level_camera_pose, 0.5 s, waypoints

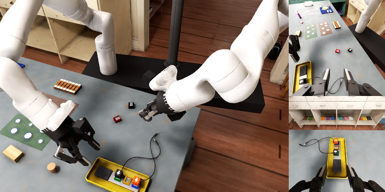R -164 610 359, 59 78 -22, -36 1 -93, 48. L 10 542 466, -48 78 40, 64 1 77, 34. Camera 728, 0 72 69, 100 1 0
R459653340559578478464501407048 L503636366452578540564501577034

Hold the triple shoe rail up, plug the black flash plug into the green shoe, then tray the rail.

done
